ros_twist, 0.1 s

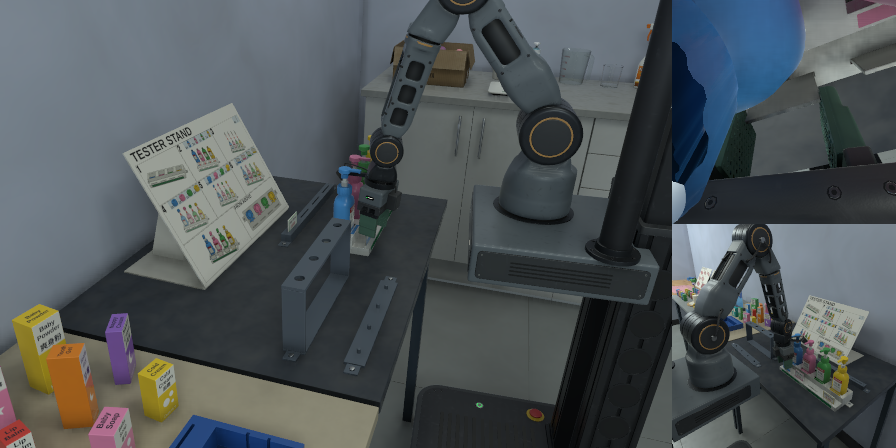R 389 -6 59, 10 -3 -99, -25 -97 0, 52. Base. Camera 229 1121 609, 19 -88 -44, -97 -22 2

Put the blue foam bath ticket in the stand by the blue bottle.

twist: {linear: {x: -0.002, y: 0.001, z: -0.019}, angular: {x: 0.00, y: 0.00, z: 0.00}}
gripper: {position: 0.042}
cmd_vel: {linear: {x: 0.000, y: 0.000}, angular: {z: 0.00}}
